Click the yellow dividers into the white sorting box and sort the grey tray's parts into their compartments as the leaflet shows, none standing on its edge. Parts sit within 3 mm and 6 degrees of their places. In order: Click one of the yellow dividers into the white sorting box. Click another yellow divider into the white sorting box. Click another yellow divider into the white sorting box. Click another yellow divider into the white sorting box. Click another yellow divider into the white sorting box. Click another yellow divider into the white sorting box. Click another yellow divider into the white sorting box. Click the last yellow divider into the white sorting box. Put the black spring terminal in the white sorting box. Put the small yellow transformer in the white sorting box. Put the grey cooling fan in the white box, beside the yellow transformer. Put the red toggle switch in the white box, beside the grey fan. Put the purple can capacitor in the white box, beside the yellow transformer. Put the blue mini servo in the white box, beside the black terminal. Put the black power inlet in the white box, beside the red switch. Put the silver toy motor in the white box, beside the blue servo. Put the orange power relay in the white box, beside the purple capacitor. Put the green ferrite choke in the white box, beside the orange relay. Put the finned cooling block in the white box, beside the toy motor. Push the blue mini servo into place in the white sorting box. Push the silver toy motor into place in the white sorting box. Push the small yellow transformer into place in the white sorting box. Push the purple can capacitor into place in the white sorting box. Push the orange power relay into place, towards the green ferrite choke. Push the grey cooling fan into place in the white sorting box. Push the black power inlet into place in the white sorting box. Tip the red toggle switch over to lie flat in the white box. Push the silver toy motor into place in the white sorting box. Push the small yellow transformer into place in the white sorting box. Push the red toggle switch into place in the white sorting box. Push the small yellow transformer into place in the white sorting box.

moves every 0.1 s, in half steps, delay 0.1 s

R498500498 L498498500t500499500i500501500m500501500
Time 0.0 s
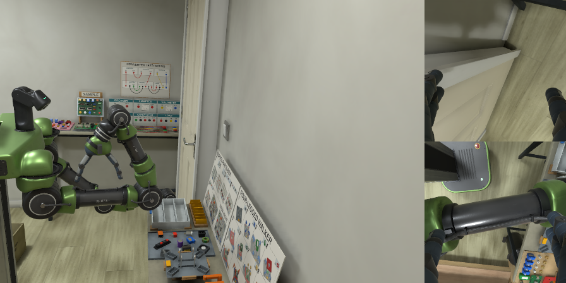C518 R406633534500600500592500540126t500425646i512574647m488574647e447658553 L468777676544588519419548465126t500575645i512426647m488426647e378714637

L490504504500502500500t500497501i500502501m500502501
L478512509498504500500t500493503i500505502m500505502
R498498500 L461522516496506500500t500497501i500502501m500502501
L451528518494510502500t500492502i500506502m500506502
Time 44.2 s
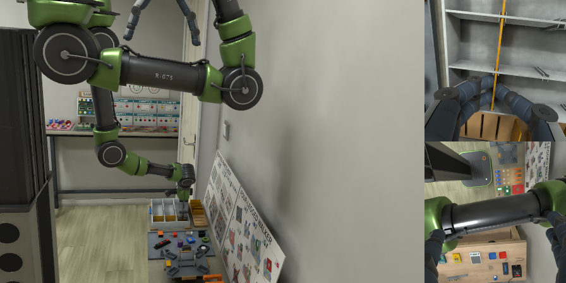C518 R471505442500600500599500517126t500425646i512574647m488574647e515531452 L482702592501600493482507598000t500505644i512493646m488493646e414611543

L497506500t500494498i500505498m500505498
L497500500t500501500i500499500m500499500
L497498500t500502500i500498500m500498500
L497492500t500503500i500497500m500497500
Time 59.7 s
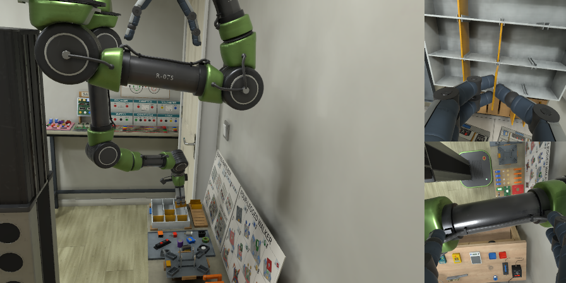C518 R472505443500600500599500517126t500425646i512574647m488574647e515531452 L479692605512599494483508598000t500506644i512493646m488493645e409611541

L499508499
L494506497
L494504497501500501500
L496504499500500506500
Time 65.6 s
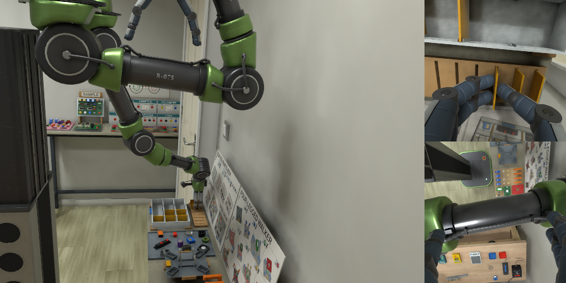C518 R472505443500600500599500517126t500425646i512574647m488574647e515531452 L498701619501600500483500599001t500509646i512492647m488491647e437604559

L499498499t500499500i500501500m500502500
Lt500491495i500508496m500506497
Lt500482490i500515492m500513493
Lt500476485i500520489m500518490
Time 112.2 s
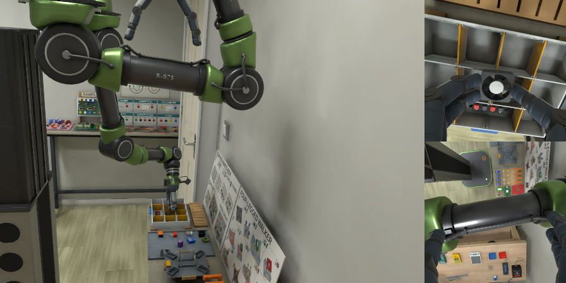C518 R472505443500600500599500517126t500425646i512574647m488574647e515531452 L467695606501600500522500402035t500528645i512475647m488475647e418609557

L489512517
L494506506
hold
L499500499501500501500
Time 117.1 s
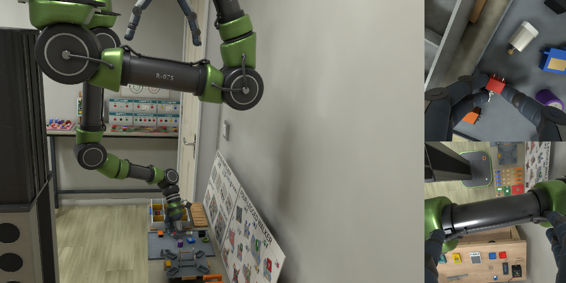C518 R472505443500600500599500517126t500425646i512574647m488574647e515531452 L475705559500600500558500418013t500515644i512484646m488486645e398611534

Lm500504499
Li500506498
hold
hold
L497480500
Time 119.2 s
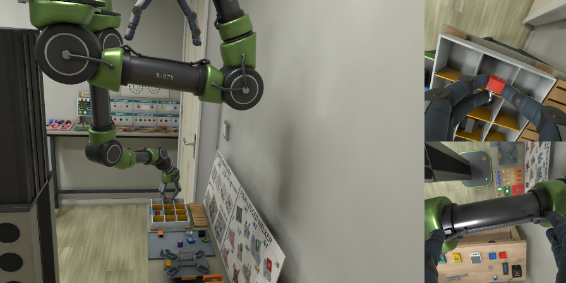C518 R472505443500600500599500517126t500425646i512574647m488574647e515531452 L464696623500600499588501547012t500515644i512484646m488486645e409611544

hold
hold
hold
L499496499501496501500
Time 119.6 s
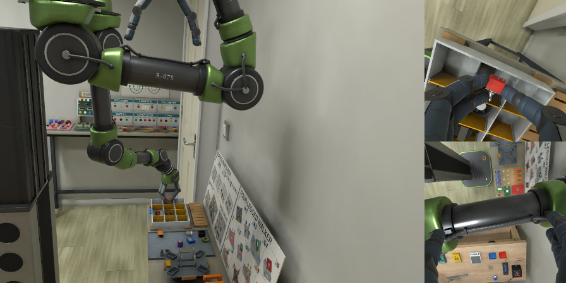C518 R472505443500600500599500517126t500425646i512574647m488574647e515531452 L464698623500600499587501549012t500515644i512484646m488486645e409611544

L499496499501494501500t500496499i500505498m500503499
L499496499501494501500t500499500i500502500m500501500
Lt500501500i500499500m500499500
Lt500502500i500498500m500498500
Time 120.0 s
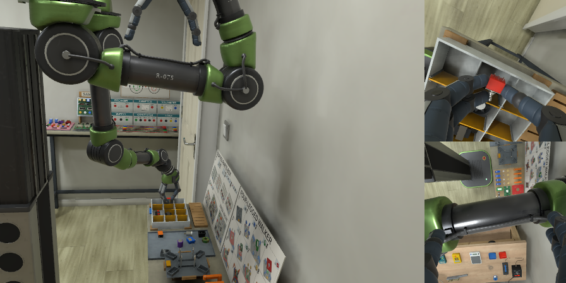C518 R472505443500600500599500517126t500425646i512574647m488574647e515531452 L464697623499600500585501552014t500516644i512483646m488486646e409611544

Lt500502500i500497500m500497500
Li500498500
Lt500501500m500497500
Lt500502501i500499500m500497501
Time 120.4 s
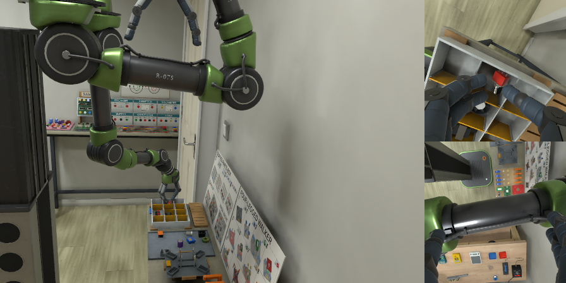C518 R472505443500600500599500517126t500425646i512574647m488574647e515531452 L464697623499600500585501552019t500518644i512481646m488483646e409611544

L499496496t500503501i500499500m500497501
L501486487500504500500t500503501
L505478472500510500500
L512480439500520500500t500502500m500499500
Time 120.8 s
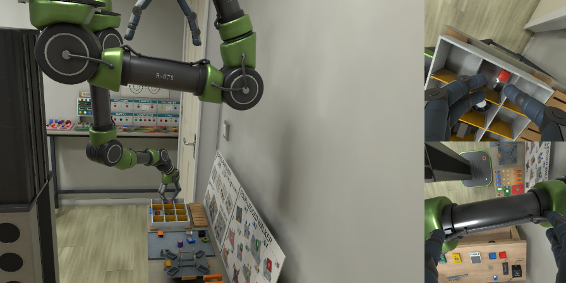C518 R472505443500600500599500517126t500425646i512574647m488574647e515531452 L464696622499600500587501550023t500521645i512480646m488481646e408611542

L519490407500530500500i500499500m500498500
L529496380499538499500
L532498365499544499500t500501500m500499500
L533500358499546499500
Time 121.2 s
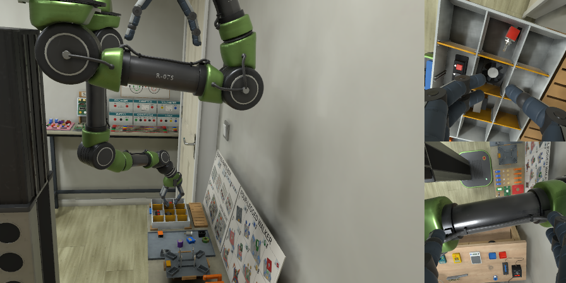C518 R472505443500600500599500517126t500425646i512574647m488574647e515531452 L469694602499600500595501530025t500522645i512479646m488479646e401611533

L533500356499548499500t500501500i500499500m500499500
L534502354499548499500
L536500355497548497500
L536500355497548497500
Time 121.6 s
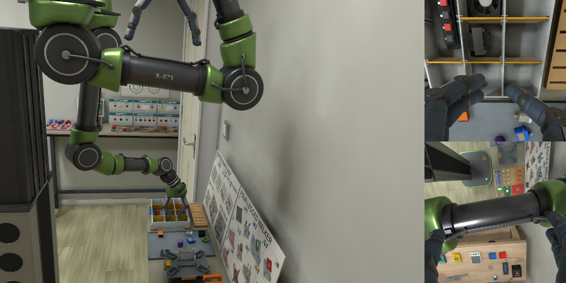C518 R472505443500600500599500517126t500425646i512574647m488574647e515531452 L476695576499600501600501500027t500523645i512478647m488478647e392610529

L534500357497546497500t500501500i500499500
L530500367497544500500
L526500382497540500500
L522500407497530500500
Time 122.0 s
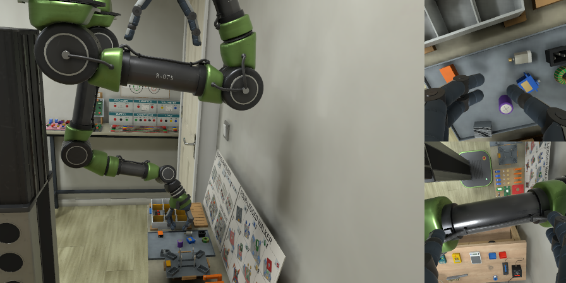C518 R472505443500600500599500517126t500425646i512574647m488574647e515531452 L482695552499600501596502473028t500524645i512478647m488478647e387609534

L516500432497522497500
L510500462497512497500
hold
hold
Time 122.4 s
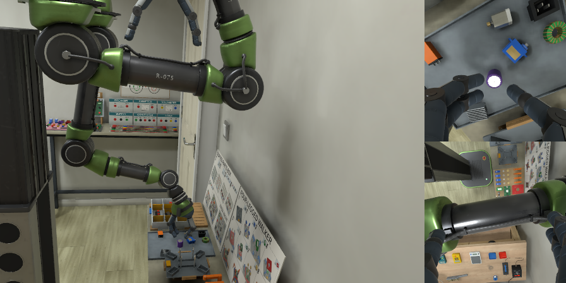C518 R472505443500600500599500517126t500425646i512574647m488574647e515531452 L484695543500600501593501463028t500524645i512478647m488478647e387610536

hold
hold
L497514500
L497528500
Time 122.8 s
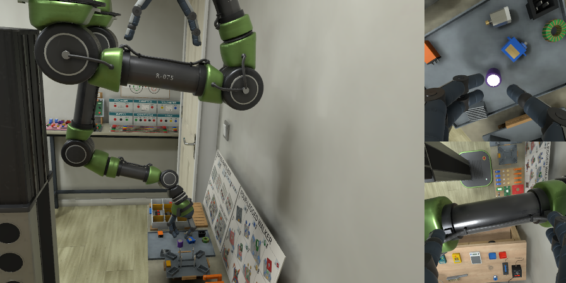C518 R472505443500600500599500517126t500425646i512574647m488574647e515531452 L484695543500600500593500463028t500524645i512478647m488478647e387610536

L497538500
L499536501
L499524501
hold
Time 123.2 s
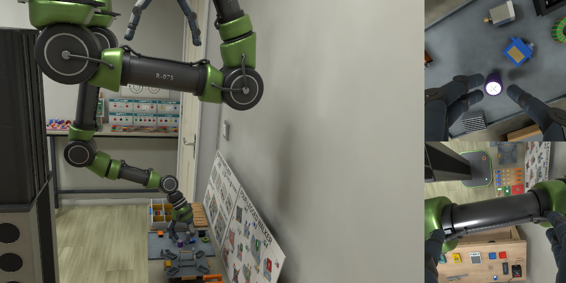C518 R472505443500600500599500517126t500425646i512574647m488574647e515531452 L484702544500600500593500463029t500524645i512478647m488478647e390610537

hold
Lt500496500i500504500m500504500
Li500505500m500505500
Lt500496500i500505500
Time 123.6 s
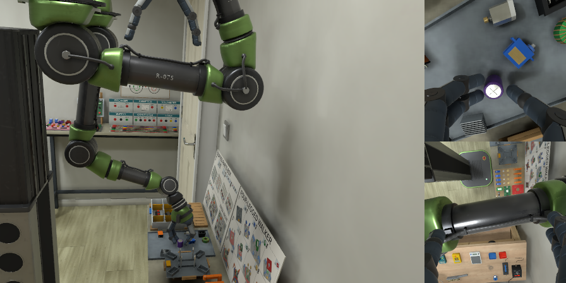C518 R472505443500600500599500517126t500425646i512574647m488574647e515531452 L484702544500600500593500463023t500521645i512480647m488481647e390610537

Lt500496500i500505500m500505500
Lt500496500i500505500m500505500
Lt500501500i500505500m500505500
Lt500498499i500502499m500502499
Lt500494498i500504498m500503498
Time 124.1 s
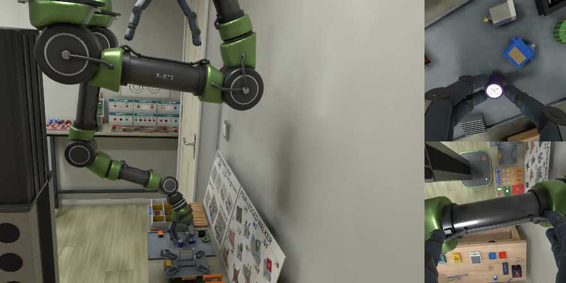C518 R472505443500600500599500517126t500425646i512574647m488574647e515531452 L484702544500600500593500463018t500520646i512484647m488485647e390610537

Lt500490497i500505498m500504498
Li500505498m500505498
Li500506498m500506498
Lt500492497i500507498
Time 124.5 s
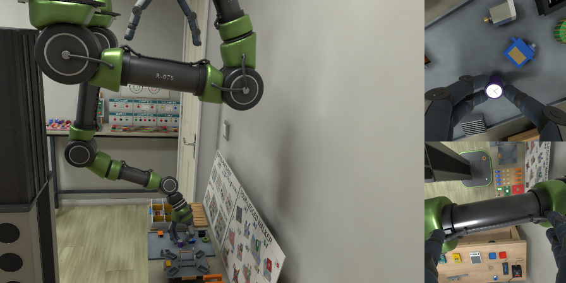C518 R472505443500600500599500517126t500425646i512574647m488574647e515531452 L484702544500600500593500463016t500518645i512484647m488484646e390610537

hold
hold
L497480500
L497462503500502500500
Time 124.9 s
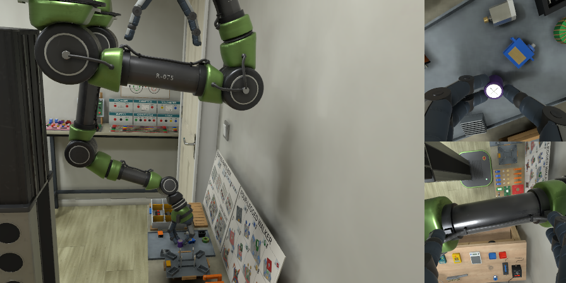C518 R472505443500600500599500517126t500425646i512574647m488574647e515531452 L484702544500600500593500463016t500517645i512484647m488484646e390610536

L496446521500512500500
L496442547500526500500
L495458585500546500500
L494480615500562500500
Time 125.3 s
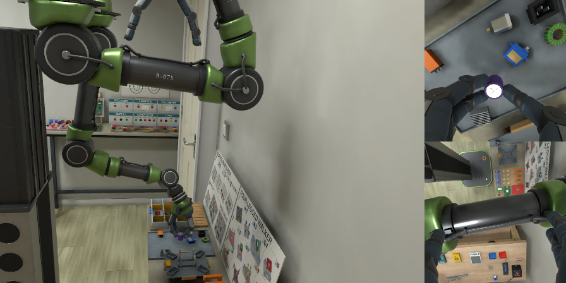C518 R472505443500600500599500517126t500425646i512574647m488574647e515531452 L483693549500600500589500454016t500517645i512484647m488484646e390610534

L492496633500572500500
L493500639500574500500
L491500640500574500500
L490498636500574500500
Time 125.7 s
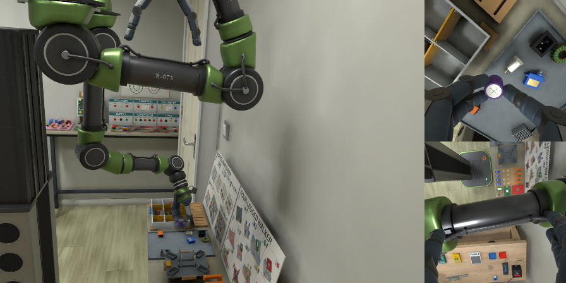C518 R472505443500600500599500517126t500425646i512574647m488574647e515531452 L482692572501600500561499421016t500517645i512484647m488484646e406612539

L490498622501566501500
L491498600501556501500
L493508572500540503500
L495518548500528503500
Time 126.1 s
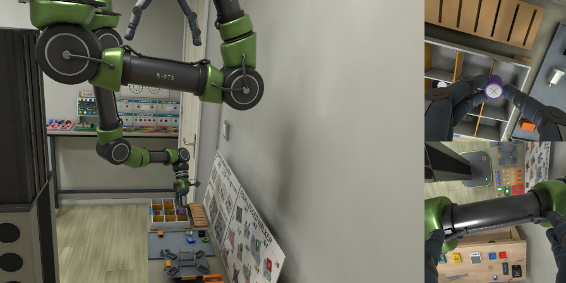C518 R472505443500600500599500517126t500425646i512574647m488574647e515531452 L481692593502600500526499403016t500517645i512484647m488484646e419610553

L497526523
L497528509
L497520500
L499510499
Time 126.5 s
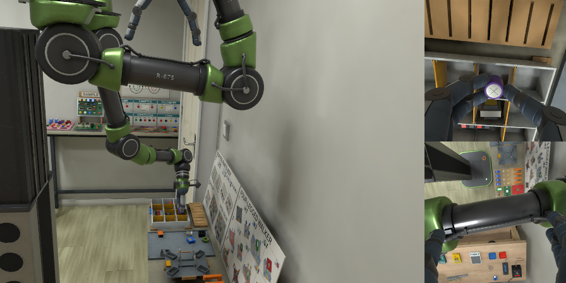C518 R472505443500600500599500517126t500425646i512574647m488574647e515531452 L480697598500600499517499401016t500517645i512484647m488484646e423608557

hold
hold
L499498499
L499498499501502499500
L499498499501516499500
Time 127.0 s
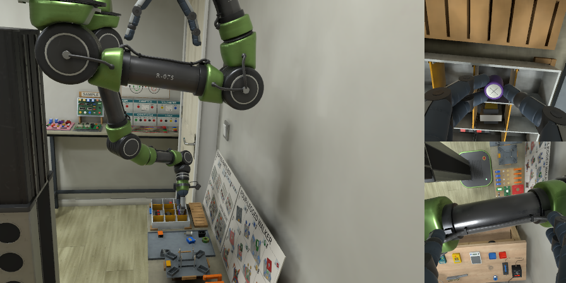C518 R472505443500600500599500517126t500425646i512574647m488574647e515531452 L481698598500600500517500401016t500517645i512484647m488484646e423608557

L499498499501534501500
L499498499501560501500
L499498499501578501500
L499498499500588500500
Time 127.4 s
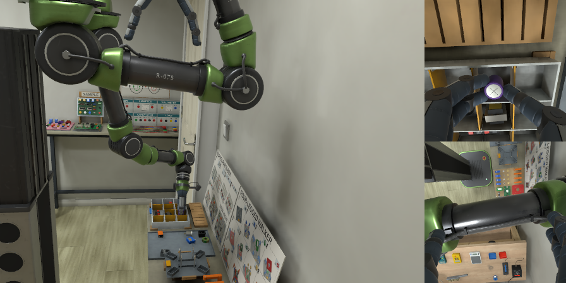C518 R472505443500600500599500517126t500425646i512574647m488574647e515531452 L480698598500600501492501400016t500517645i512484647m488484646e426607559

L499498499500586500500
L499498499500572500500
L499498499501554501500t500495499i500506498m500505499
L499498499501532501500t500498499i500502499m500502499
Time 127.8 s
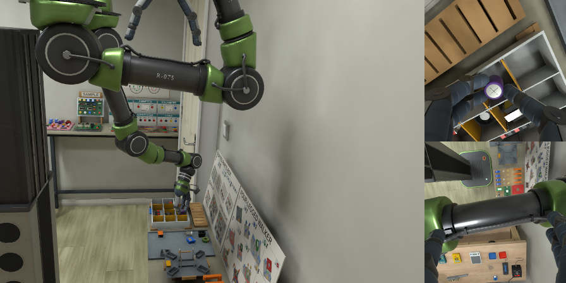C518 R472505443500600500599500517126t500425646i512574647m488574647e515531452 L480698598501600500445501417016t500517645i512484647m488484646e430606560

L499498499t500501500i500499500m500499500
Lt500502500i500498500m500498500
Lt500503500i500497500m500496500
Li500497500m500497500
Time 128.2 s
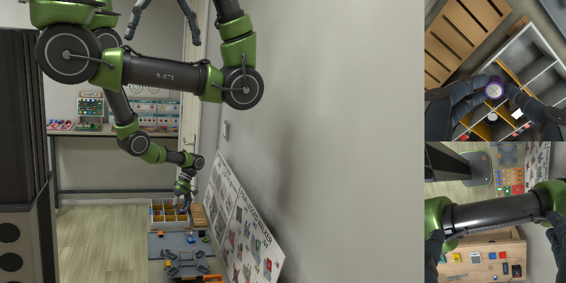C518 R472505443500600500599500517126t500425646i512574647m488574647e515531452 L480698598500600501437501423020t500520645i512483647m488483647e431606560

Li500497500
Lt500499500i500497500m500498500
L499496499t500499500m500498500
L500486494501506499500i500497501m500498500
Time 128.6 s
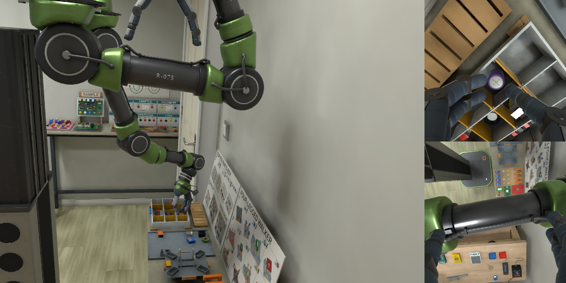C518 R472505443500600500599500517126t500425646i512574647m488574647e515531452 L480698598500600501437501423023t500521645i512481646m488481646e431606560

L501476487501516499500t500501500i500497501m500498500
L503476477501544499500i500498500
L507484467503572497500t500502500m500498500
L510494456504592499500t500502500m500499500
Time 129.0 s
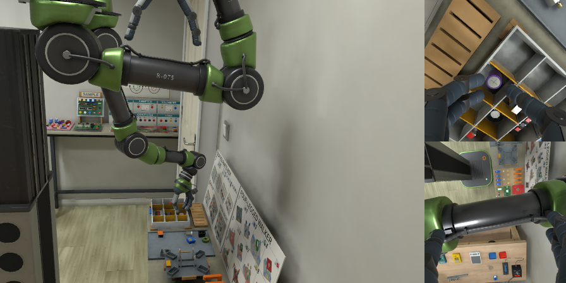C518 R472505443500600500599500517126t500425646i512574647m488574647e515531452 L481694595502600501420502440026t500522645i512478647m488479646e429607556

L511496452504600499500t500502500m500499500
L512498450506604500500
L512498450506606500500t500502500i500499500m500499500
L511500449506606500500
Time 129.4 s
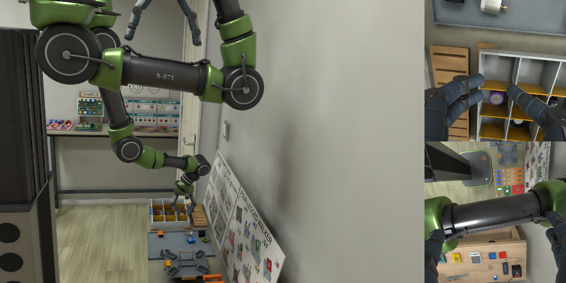C518 R472505443500600500599500517126t500425646i512574647m488574647e515531452 L484694586504600503400504500029t500524645i512477647m488478646e426609549

L511498449506606500500i500499500m500499500
L511498449504606501500m500499500
L511498449506606503500t500501500i500499500m500499500
L511500449506606503500m500499500
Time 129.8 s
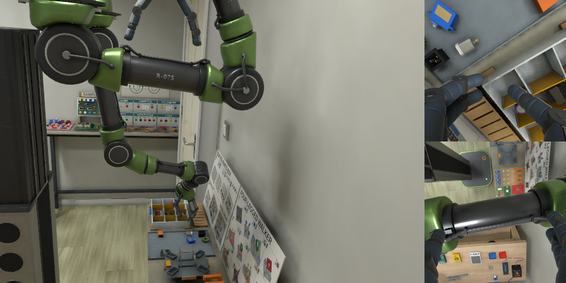C518 R472505443500600500599500517126t500425646i512574647m488574647e515531452 L486694577505600503422502562031t500525645i512477647m488477646e418611543

L512500450504606501500i500499500m500499500
L512500450504604501500i500499500m500499500
L511500452503604503500t500501500i500499500m500499500
L510500450503604503500m500499500
